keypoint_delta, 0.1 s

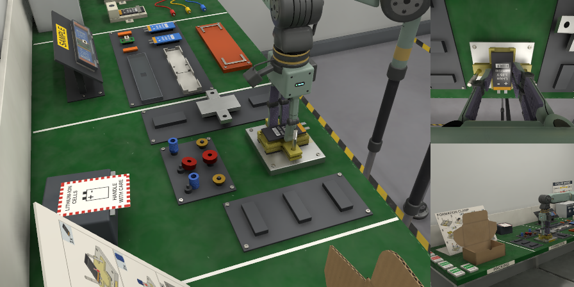R 120 532 674, 0 100 0, -31 0 95, 39. Base. Camera 589, -2 65 76, 100 3 0

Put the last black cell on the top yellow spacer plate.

R500503500498500505502500494 B500500500
